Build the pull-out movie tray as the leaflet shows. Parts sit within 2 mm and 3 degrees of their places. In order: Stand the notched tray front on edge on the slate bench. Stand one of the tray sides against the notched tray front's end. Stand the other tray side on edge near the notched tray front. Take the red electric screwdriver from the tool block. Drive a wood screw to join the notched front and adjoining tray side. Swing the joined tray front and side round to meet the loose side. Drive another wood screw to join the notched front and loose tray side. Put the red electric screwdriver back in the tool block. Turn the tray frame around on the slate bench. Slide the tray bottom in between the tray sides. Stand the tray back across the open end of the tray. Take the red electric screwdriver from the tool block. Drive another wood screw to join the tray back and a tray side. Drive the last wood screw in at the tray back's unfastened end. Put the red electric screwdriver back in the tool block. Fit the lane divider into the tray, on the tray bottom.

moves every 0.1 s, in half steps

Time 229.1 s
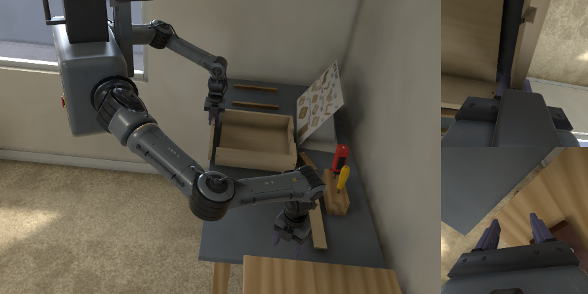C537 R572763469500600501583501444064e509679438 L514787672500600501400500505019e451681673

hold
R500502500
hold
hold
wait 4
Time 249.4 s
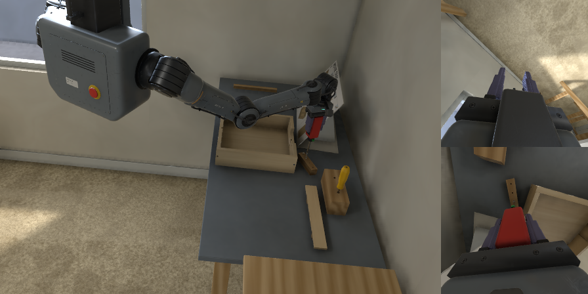C537 R616749618499600502406500465046e537707577 L406770718500600499418500443040e346673688

R500506500
R500506500
R498508499
hold
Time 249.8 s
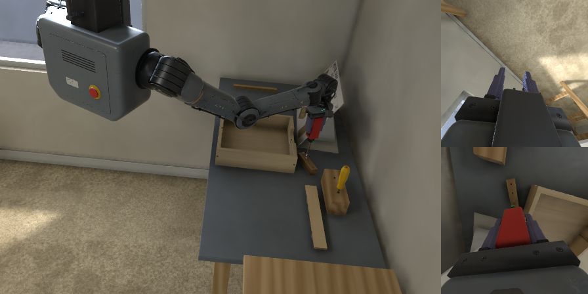C537 R616750618499600502406500465046e537707577 L406770718500600499418500443040e346673688

hold
R497502500
R497490500
R500474500
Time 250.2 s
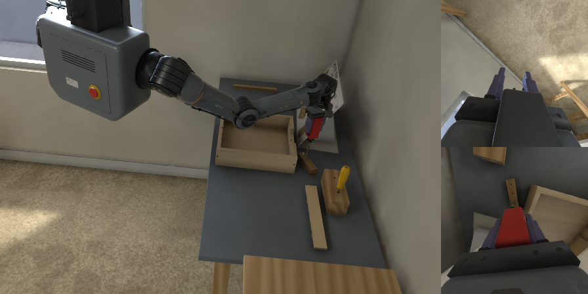C537 R616749617499600502406500465046e537708577 L406770718500600499418500443040e346673688

R503450500
R503436500
R502434501
R500440500
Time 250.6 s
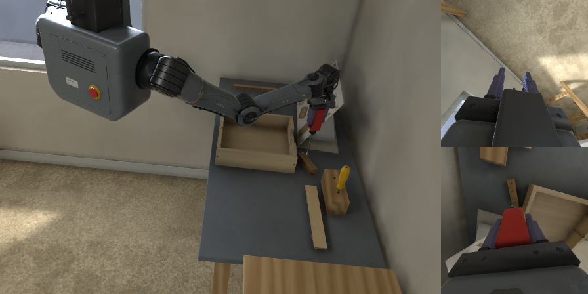C537 R616739617499600502406500465046e538705579 L406770718500600499418500443040e346673688

R500454500
R502470501
R502486501
hold
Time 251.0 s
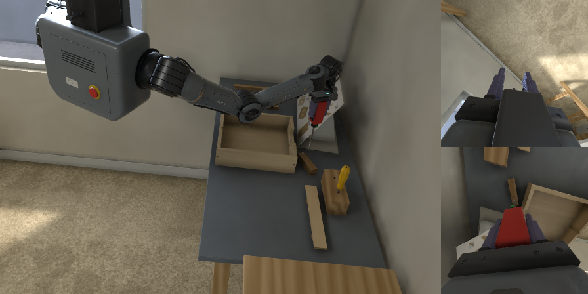C537 R616731618499600502406500465046e539702580 L406770718500600499418500443040e346673688

hold
R498480509503500492500 L502510491
R497458520509500482500 L502524481
R493436532515500471500 L499542469
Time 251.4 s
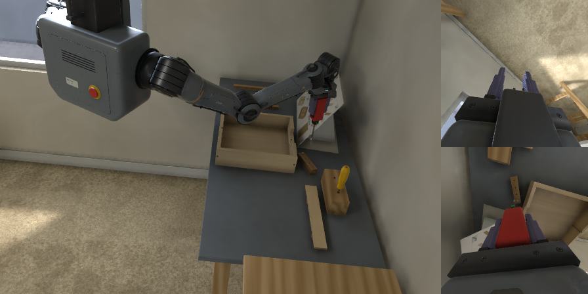C537 R616726620506600505406507465046e537704580 L406773716500600499418500443040e346674688

R490418543521500463500 L499550459
R491406548521500459500 L498542466
R491406548521500459500 L501526478
R491408548520500460500 L502512491
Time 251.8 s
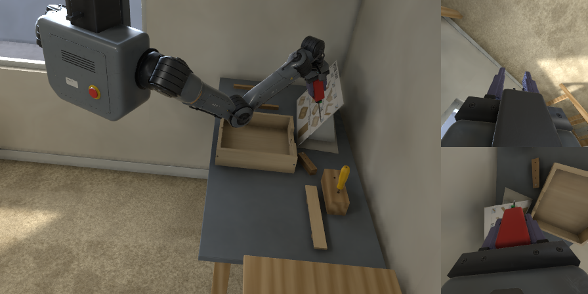C537 R614707630535591521414540469046e531710583 L406781709500600499418500443040e345679687

R491416541517500465500
R493436530513500472500
R497460518511500483500
R500482507
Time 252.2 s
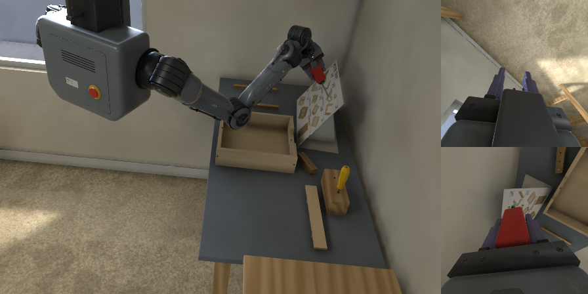C537 R612694636552580529424559474046e530712582 L406782709500600499418500443040e345679687

R500494503501500498500
L502500501
hold
B499500499
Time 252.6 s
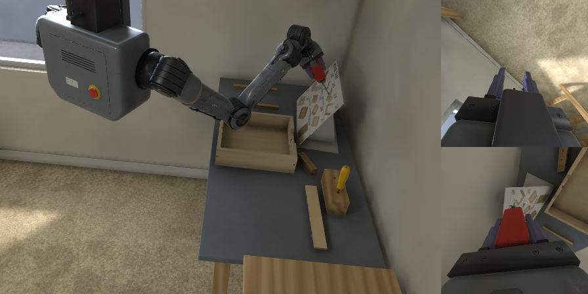C537 R612693637553579530424561475046e530712582 L406782709500600499418500443040e345679687

B495497493
B488493481
B479489466
B471485454
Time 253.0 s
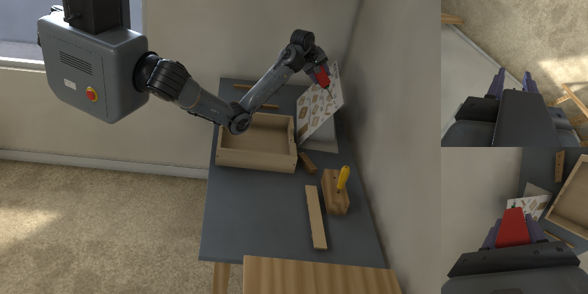C537 R614693625555579528424561478046e531712570 L411781706500600499416500446040e351679685

B464482444
B458480436
B454479430
B453478428
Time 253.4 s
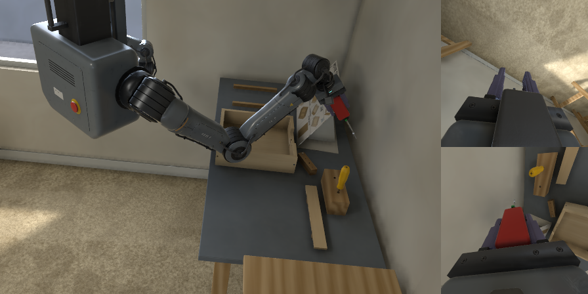C537 R620693570559579518421561492046e526712528 L434782685500600499407500462040e373679675

B454478428
B456479431
B460481437
B465483445
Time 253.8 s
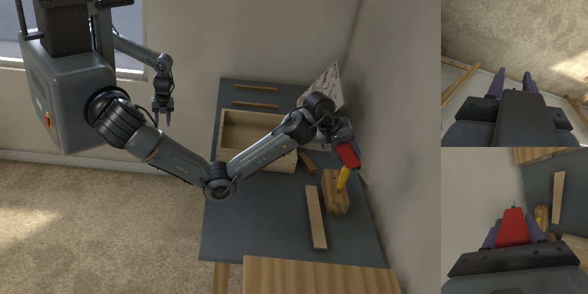C537 R611693496561579503421561511046e513712484 L458782652500600499401499486040e394679660

B472486456
B480490469
B489494482
hold
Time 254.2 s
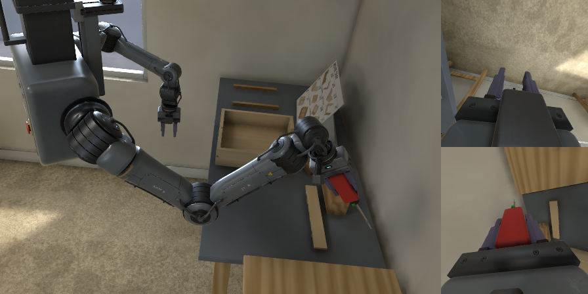C537 R601693466561579497423561519046e503712464 L466782637499600499400499496040e403679652

hold
hold
hold
hold
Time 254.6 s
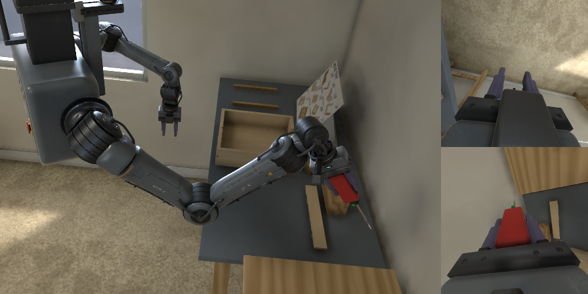C537 R602693467561579497423560519046e503712464 L466782638500600500400500496040e403679652

hold
hold
hold
L507500498501500498500
